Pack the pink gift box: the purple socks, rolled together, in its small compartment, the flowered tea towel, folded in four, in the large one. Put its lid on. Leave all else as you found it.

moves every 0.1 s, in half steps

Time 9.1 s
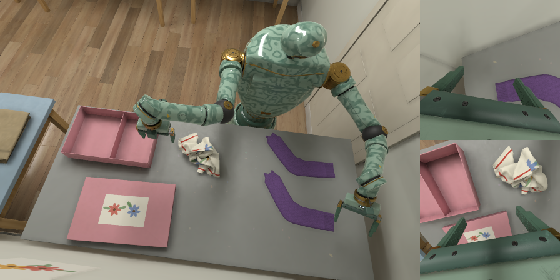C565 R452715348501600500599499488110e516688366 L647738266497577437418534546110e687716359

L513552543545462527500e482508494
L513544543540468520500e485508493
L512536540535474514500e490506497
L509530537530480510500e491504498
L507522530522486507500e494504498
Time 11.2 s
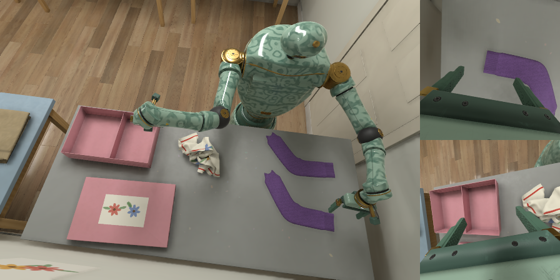C565 R439717370479588542598520506110e513699365 L652753280495597475402500522110e683719358

R450466592571482519500
R452448592581482519500
R457428583591482516500
R466406567597482514500
R476386545607484511500
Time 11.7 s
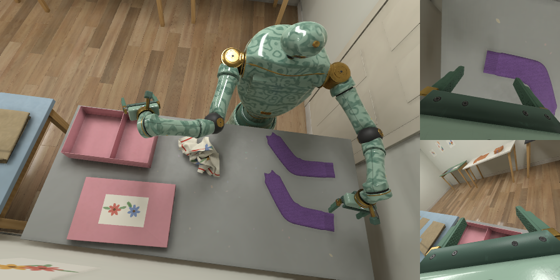C565 R428700390459532586591516538110e509715368 L652753280495597475402500522110e683719358

R489372512616490510500e480590530
R505362474623494511500e475594539
R525362428627500514500e475592546
R551368383629504523500e473586552
R580386342624502532500e468580559
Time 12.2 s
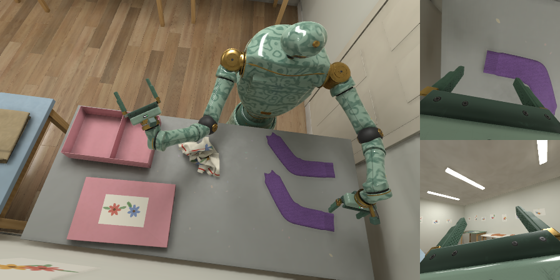C565 R434665374461435565591482537110e504736377 L652753280495597475402500522110e683719358

R606414322611496542500e464568560
R628448319594484549500e458552558
R644482325581474549500e456538554
R656518332575466547500e456528554
R667558338576462545500e455522556
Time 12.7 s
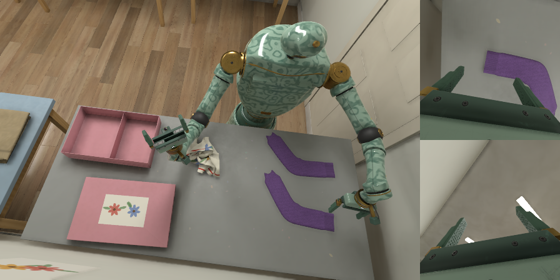C565 R469659328492401493589490544110e494748390 L652753280495597475402500522110e683718358

R676604345579460545500e454520558
R679654358584460542500e454516558
R674702374590464536500e458512556
R665734389597472534500e465506546
R643732408597484531500e476500525
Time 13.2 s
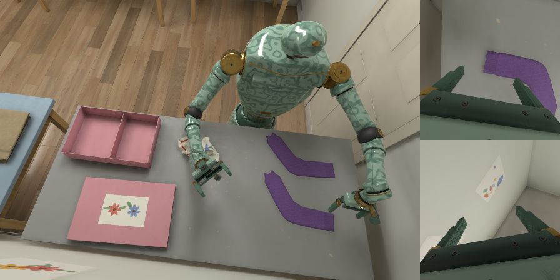C565 R513706295531437429579475557110e485753403 L652753280495597475402500522110e683718358

R618696424587494528500e492494501
R600650438574498529500e506488479
R593610448564498529500e515484464
R592586462557494531500e521480456
R598572477553488533500e525478451
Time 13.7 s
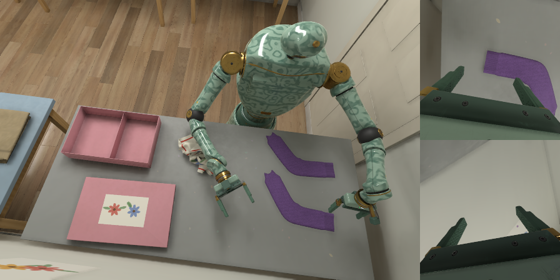C565 R538740280542496409585467541110e488751398 L652753280495597475402500522110e683719358

R604562496549482538500e528474451
R603556513547476541500e529472452
R600550531543468543500e531470453
R595546547539462545500e530470455
R588540560535458547500e531468456
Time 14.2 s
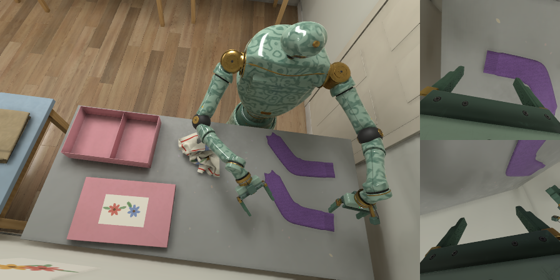C565 R564754287555546430583481553110e496745386 L652753280495597475402500522110e683719358

R578534569530456546500e532466459
R566526575525452547500e532464461
R553520578522450547500e532464464
R542512577520448546500e534464465
R529506575516446545500e531464469
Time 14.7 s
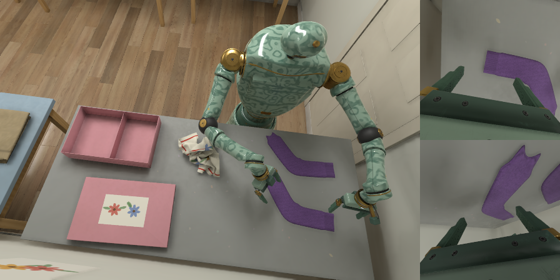C565 R579760306552579467557497582110e504736377 L652753280495597475402500522110e683719358

R518502572513446543500e529466472
R509498564510448540500e528466476
R502494557506450538500e527468478
R497490550505452536500e527468481
R493488542505454534500e526470482
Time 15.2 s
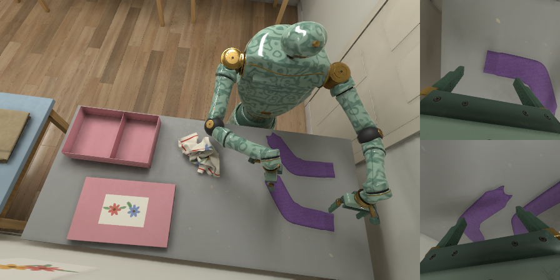C565 R580759322530595492514504599110e511728371 L652753280495597475402500522110e683719358

R492484534503456530500e524472485
R491486528502460527500e521476486
R487486523501464526500e518478489
R489484517500466523500e517478491
R490484513498470519500e516480492
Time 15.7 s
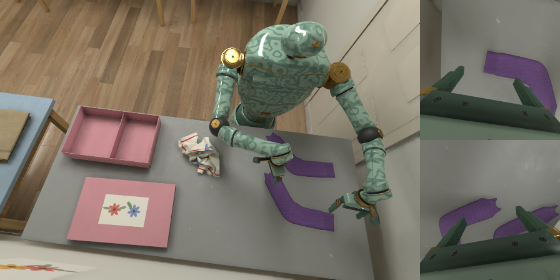C565 R578755328510600500478502598110e516722368 L652753280495597475402500522110e683719358

R492488511499476514500e512484494
R494490508500480513500e509488494
R495490506500484510500e509490494
R498492503500488507500e507492498
R498494503499494504500e504494498
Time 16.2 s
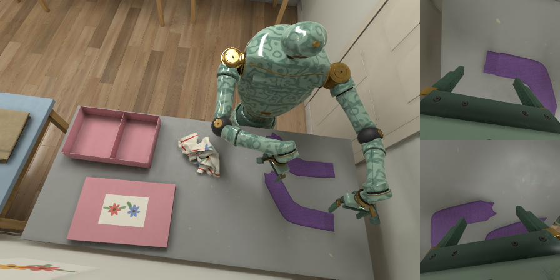C565 R577753329501600500463500593110e518719367 L652753280495597475402500522110e683719358

hold
hold
R498498499500500500500
hold
R502500501500500500472 L500500500500500500468
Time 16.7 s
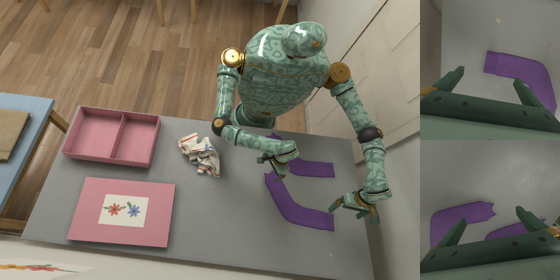C565 R576753329500600500463500593110e518719366 L652753280495597475402500522108e683719358

R516522499 L502522494
R535552497500498500460 L503552482500500500460
R549572495500498500472 L508574473500500500468
R552576492 L507576470
R538556496 L505554481
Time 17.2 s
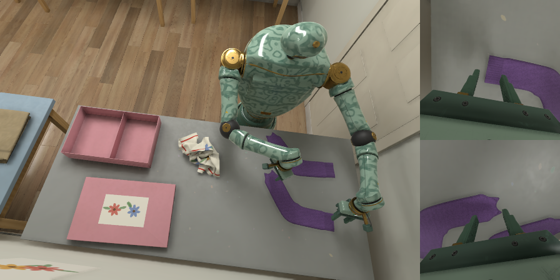C565 R586768328500600501462499593054e528728368 L653768274494597475402500522046e678723357

R517524501497500500500 L503522492
hold
hold
hold
L500500500
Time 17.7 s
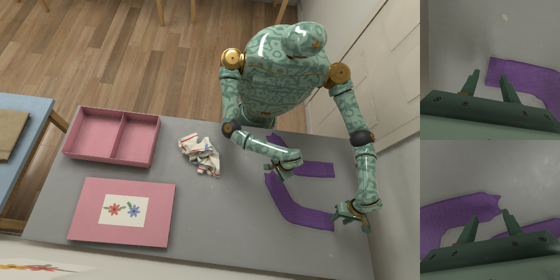C565 R587770328500600500462500593054e531730369 L653769274494597475402500522046e677724357

R498506503 L496506502
R491528506 L488524503
R484544508e491538518 L482540504
R488544506 L486538502
R495530504 L494528501500500500500
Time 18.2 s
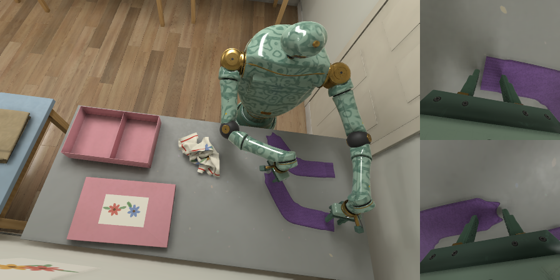C565 R585778329500600500462500593054e529736372 L650776274494597475402500522046e675727357

R500520503 L499520502
R500514500 L500514500
hold
hold
hold
R502504501 L499502502
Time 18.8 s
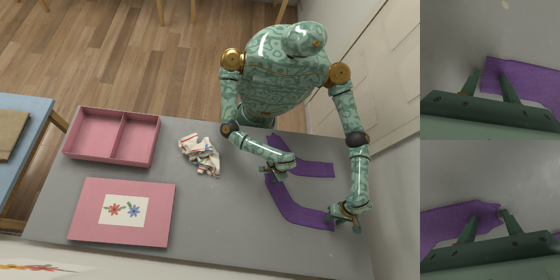C565 R585780329500600499462500593054e530738373 L650779274494597475402500521046e674728357

R500506503 L499504502
hold
L500504500
hold
hold
R501504498503500500494 L499504502500500500495
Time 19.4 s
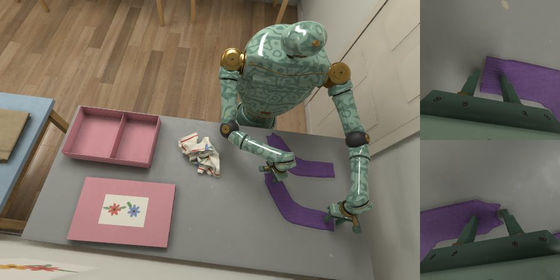C565 R585780329500600499462501593054e529738373 L650779274494597475402500521046e674728357

R502504494503500500482 L496504502500500500486
R503504492 L493504502
R504506491502500501490 L490504503501500498476
R504506488502500501490 L488504503
R505506486502500501490 L486504502500500500466
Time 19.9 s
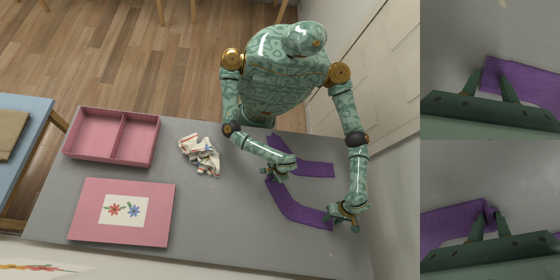C565 R586780327500600500462500593025e532737372 L649779275494597475402500521029e674728357

R504506485500500500490 L488504503
R505506486500500500492 L488506503500500500494
R504506488500500500493 L488506503501500498494
R503506490500500500492 L488506503
R502504494
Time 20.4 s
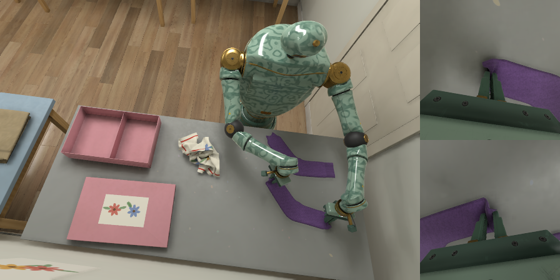C565 R587780323500600499462501593007e535736372 L646779275495597475402500521004e673729357

L497504500
R501504498502500501495
hold
hold
hold
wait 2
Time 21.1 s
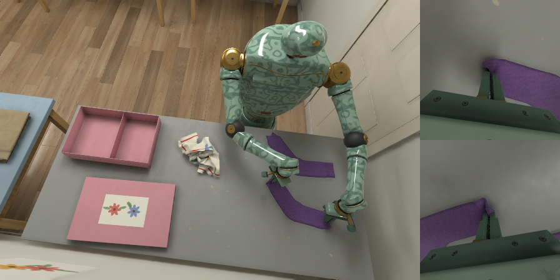C565 R587780323500600500462500593003e536735372 L645779275495597475402500521004e673729357

R502478511 L499476514502500501500
R506450522500498500500 L503448530504498501500
R507434533 L508432542506498499500
R509434544500496500500 L510434553506496499500
R509436557500496500500 L515438567508496499500
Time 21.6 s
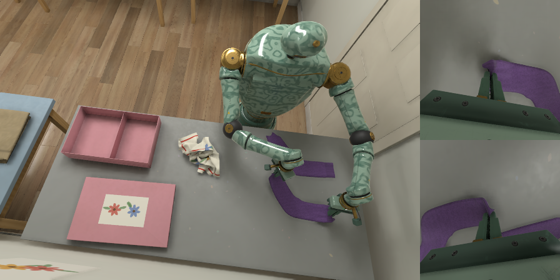C565 R589769329500600499461501592003e531731370 L647768283495597477402500520004e681726359

R512438570502494501500 L521440581511494498500
R512448580502494501500 L524448591511494498500
R513462585502494501500e480468490 L523460595513494500500
R513486585503494500500e488486496 L523484595513494500500
R512506583503494500500e493500500 L523506595513494500500
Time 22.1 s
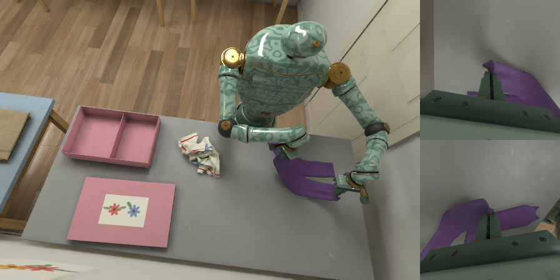C565 R592758349500600499456501590003e525723367 L652757305497599485401500514004e698721368

R512522583e499514504 L523524595513494500500
R514534581502494501500 L522534593514494498500
R514540574502494501500 L520540583512494497500
R511540564500494500500 L518542572511496498500
R508538552501496498500 L515540559510496500500
